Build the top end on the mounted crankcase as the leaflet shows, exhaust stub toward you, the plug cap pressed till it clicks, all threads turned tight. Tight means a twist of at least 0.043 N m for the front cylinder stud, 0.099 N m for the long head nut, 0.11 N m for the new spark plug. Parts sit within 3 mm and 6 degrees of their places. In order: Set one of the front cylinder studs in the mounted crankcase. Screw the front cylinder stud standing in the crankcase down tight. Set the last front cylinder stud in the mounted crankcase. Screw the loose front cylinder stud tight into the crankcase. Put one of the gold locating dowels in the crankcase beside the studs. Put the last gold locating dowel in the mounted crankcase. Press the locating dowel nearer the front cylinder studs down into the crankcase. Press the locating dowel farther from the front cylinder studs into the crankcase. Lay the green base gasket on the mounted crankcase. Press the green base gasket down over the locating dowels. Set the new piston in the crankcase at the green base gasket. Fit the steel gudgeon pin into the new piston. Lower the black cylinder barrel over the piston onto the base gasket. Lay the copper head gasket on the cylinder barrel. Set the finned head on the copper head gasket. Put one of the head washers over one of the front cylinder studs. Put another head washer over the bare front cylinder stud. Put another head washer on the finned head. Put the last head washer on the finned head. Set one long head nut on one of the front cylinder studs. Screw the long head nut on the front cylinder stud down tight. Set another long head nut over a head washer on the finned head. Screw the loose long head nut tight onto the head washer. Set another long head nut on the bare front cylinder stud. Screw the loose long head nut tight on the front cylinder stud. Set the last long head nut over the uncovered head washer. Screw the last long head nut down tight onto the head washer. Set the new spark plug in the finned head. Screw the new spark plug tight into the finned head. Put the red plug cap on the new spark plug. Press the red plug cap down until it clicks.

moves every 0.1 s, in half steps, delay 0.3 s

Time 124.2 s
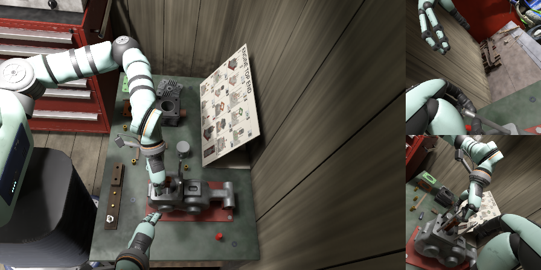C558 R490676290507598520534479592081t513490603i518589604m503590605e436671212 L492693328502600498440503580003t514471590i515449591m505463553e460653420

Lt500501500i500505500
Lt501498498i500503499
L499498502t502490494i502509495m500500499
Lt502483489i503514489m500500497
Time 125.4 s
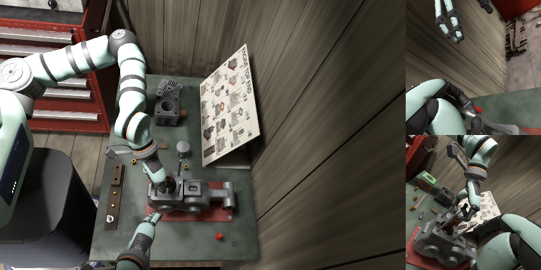C558 R490676290507598520534479592081t513490603i518589604m503590605e436671212 L493693328503600497440504580000t515468590i516453591m505464556e460653420

L496496500500558500500
L496498500500558500500
L496498500500558500500
L496496500501556498500
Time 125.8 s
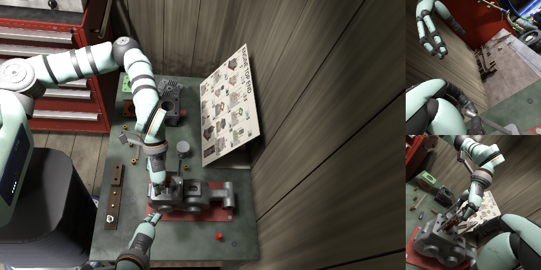C558 R490677290507598520534479592081t513490603i518589604m503590605e436671212 L493693328501600496479504598000t515468590i516453592m505463554e462660419

L496496500501556498500
L496498500500558500500
L495498502500558500500
L493496501501556498500
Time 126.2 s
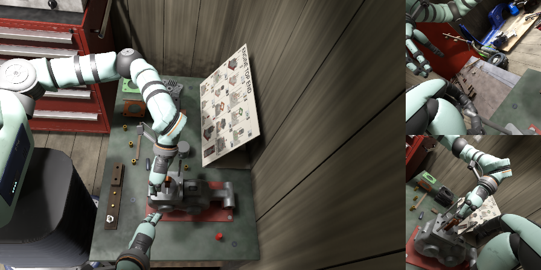C558 R490677289507598520534479592081t513490603i518589604m503590605e436670211 L493693327499600496522504597000t515468590i516453592m505463554e464665412

L493496501501556498500
L495496502501554498500
L495496502501534498500
hold
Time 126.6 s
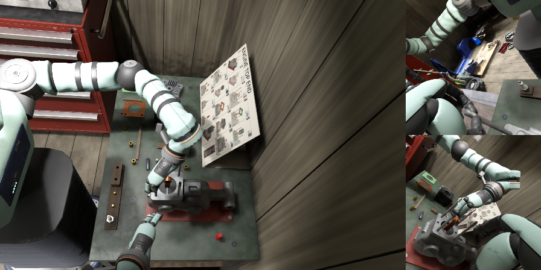C558 R490677289507598520534479592081t513490603i518589604m503590605e436670211 L492693327497600496561505579000t515468590i516453592m505463554e467666401

hold
L496498505503450499500t502486492i503514491m500500499
L496498505503402499500t501495497i501505497
L497498507501384498500t500501500i500499500m500500501
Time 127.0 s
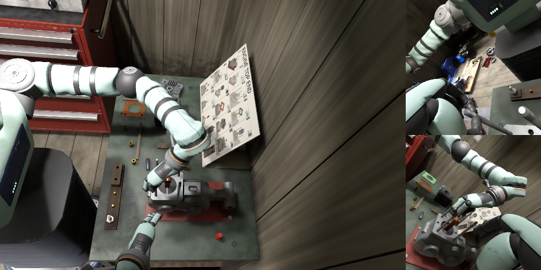C558 R490677290507598520534479592081t513490603i518589604m503590605e436670212 L492693327496600496573505569000t515468590i516453592m505463554e467665397

L498498506498382499500m500500501
L498498504498384499500t501502500i500498500
L498498504498384499500t501503500i500498500
L497496503498384499500t500506500i499495500m500500501
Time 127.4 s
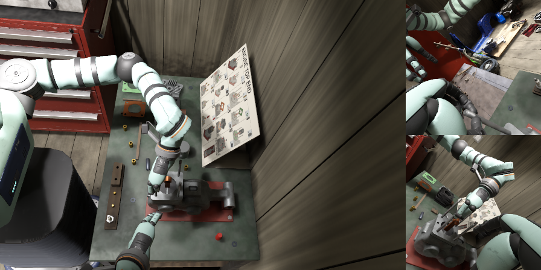C558 R490676290507598520534479592081t513490603i518589604m503590605e436671211 L492693328500600497502503600000t514469590i516451592m505463554e463664416

L497494503499394497500t500497500i499500500m500501509
L497494501499434497500t499495500i499500500
L497496501498476499500t500495500i500501500
Lt500499500
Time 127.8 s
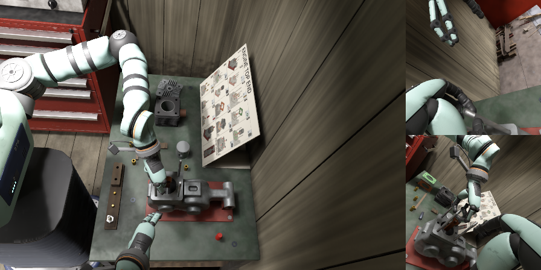C558 R490676290507598520534479592081t513490603i518589604m503590605e436671212 L492693328503600498426503567004t515473591i515448592m505463556e460648418

Lt501494496i501507496m500499499
Lt502487492i503514492m500500497
Lt503482488i504517489
Lm500500497
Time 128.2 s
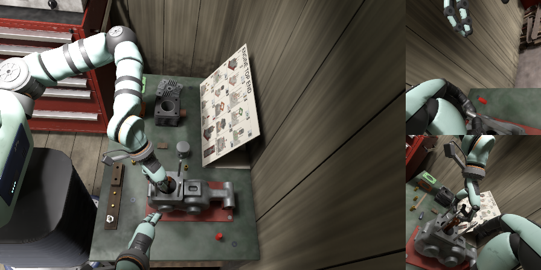C558 R490676290507598520534479592081t513490603i518589604m503590605e437671212 L492693328503600497419504559000t515469591i515450591m505464562e460646417

L497496501500504500500i503515490m500500497
L498496499500524500500
L498496499500546500500m500500497
L498496499500556500500t503482488
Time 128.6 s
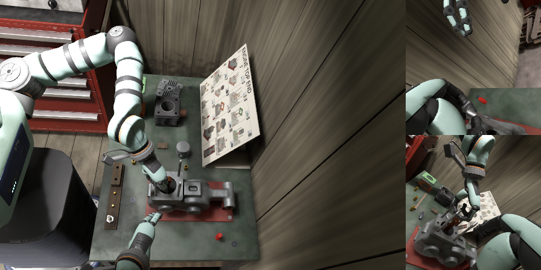C558 R490676290507598520534479592081t513490603i518589604m503590605e436671212 L493693328503600498420504560000t515468590i516452590m505464558e460646417

L496496498498558499500
L496496498498558499500i503516490m500500498
L496496498500556500500
L496496498501556498500
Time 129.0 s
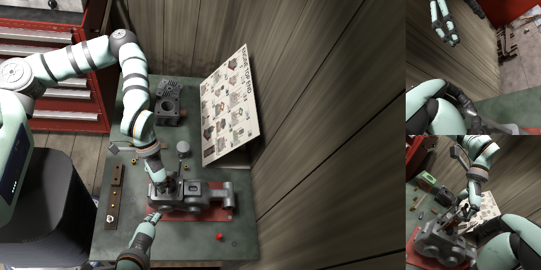C558 R490677290507598520534479592081t513490603i518589604m503590605e436671212 L493693328502600496449504586000t515467590i516452591m505464556e460654421

L496498500501558498500m500499498
L494498499500558500500
L494498499500558500500
L494498499501558498500
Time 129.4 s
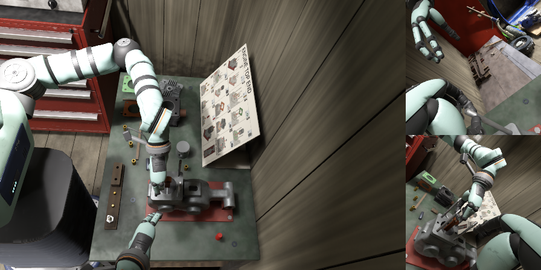C558 R490677290507598520534479592081t513490603i518589604m503590605e436670211 L493693328500600496490504599000t515467591i515452591m505463554e462661418

L493498501501556498500
L493498501501556498500
L493498501501558498500
L493498501503558499500
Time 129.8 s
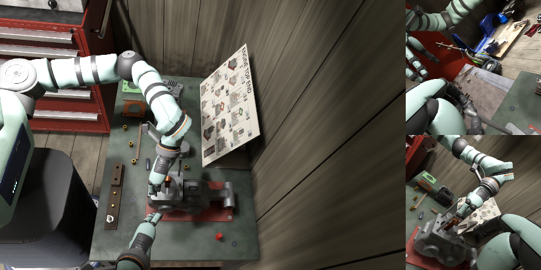C558 R490677290507598520534479592081t513490603i518589604m503590605e436670211 L493693327498600495533505594000t514467591i515452591m505463553e465665410

L492496503503554499500
L492496503501532498500
L492496503501512498500
hold
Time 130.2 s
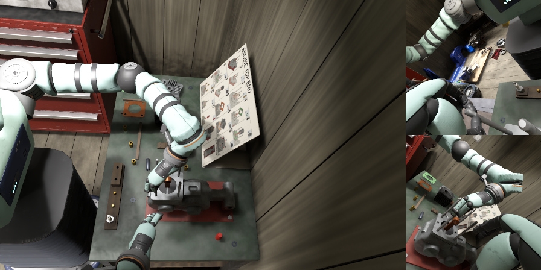C558 R490677289507598520534479592081t513490603i518589604m503590605e436670211 L493693327496600496569505572000t514467591i515452591m505463553e467665399

hold
L494498504503450499500t503486491i503512492
L496498505503400499500t501495497i501505497
L495498507501384498500t500501500i500499500
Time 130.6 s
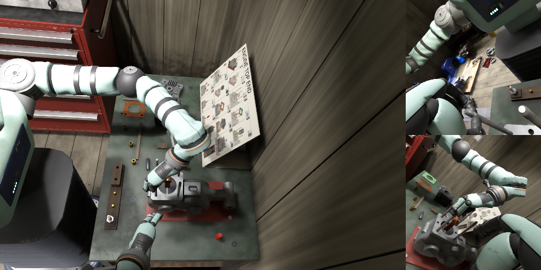C558 R490677290507598520534479592081t513490603i518589604m503590605e436670211 L493693327496600496573505568000t514467591i515453591m505463553e467665397

L496498505501384498500i500498500
L497498503501384498500t501502500i500498500e478462560
L498498504498384499500t501502500i500497500
L498498504498386499500t500506500i499495500m500500502
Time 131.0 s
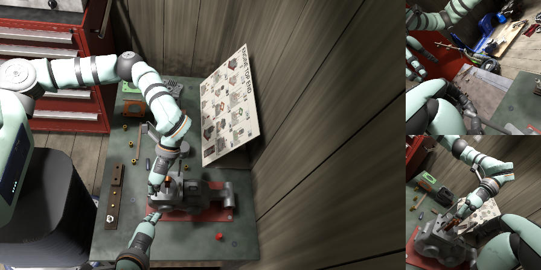C558 R490676290507598520534479592081t513490603i518589604m503590605e436670211 L492693328500600497502503600000t514469591i515451591m505463553e463663416

L498494504498394499500t500497500i500502501m500501510
L497494501497434497500t500495500i500504501
L497496501499476497500t500495500
Lt501501499i501506499
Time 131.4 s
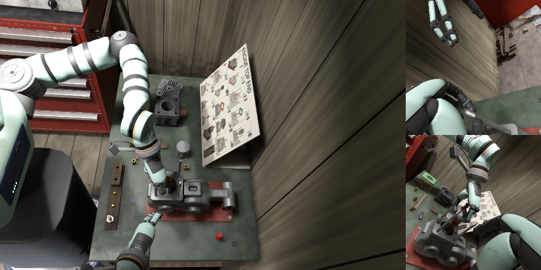C558 R490676290507598520534479592081t513490603i518589604m503590605e437671212 L493693328502600498426503567004t514472591i515448592m505463555e460649418

Lt501500499i501502499
Lt501492495i501508495m500500499
Lt502484491i503513491m500500497
Lt503480487i504517487
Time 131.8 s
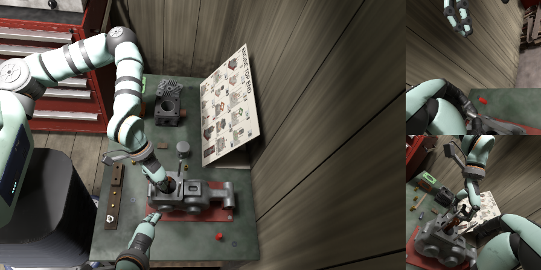C558 R490677290507598520534479592081t513490603i518589604m503590605e437671212 L493693328504600498419504559000t515470591i516453592m505464562e460647417

L497496501500504500500t503481488i504516488m500500497
L497496501500524500500i504517488m500500497
L497496501500546500500
L497496501499556502500m500500497
